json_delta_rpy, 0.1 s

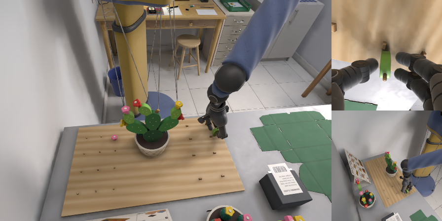R 525 -572 49, 20 14 -97, -59 81 0, 27, tips 0 -25 176, 15 24 178, -15 24 178. Base. Camera 411 -1126 740, -15 65 -75, 96 28 4

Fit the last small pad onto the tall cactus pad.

{"arm": {"grip": 0.15, "thumb": {"thumb_x": 0.0, "thumb_y": 3.1, "thumb_z": 0.0}, "index": {"index_x": 0.0, "index_y": -3.5, "index_z": 0.0}, "middle": {"middle_x": 0.0, "middle_y": -4.1, "middle_z": 0.1}}}
